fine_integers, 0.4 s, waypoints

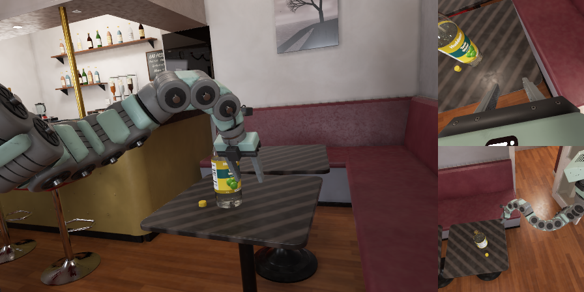R 561 -428 920, 42 -20 -88, -42 -91 1, 60. Base. Camera -244 -409 1173, 98 7 -19, 5 -99 -10
56071,-42768,91959,28762,-6215,7122,5996,0,0,0

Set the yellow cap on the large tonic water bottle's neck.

65902,-32770,86749,27843,-7708,8274,5996,0,-3,0
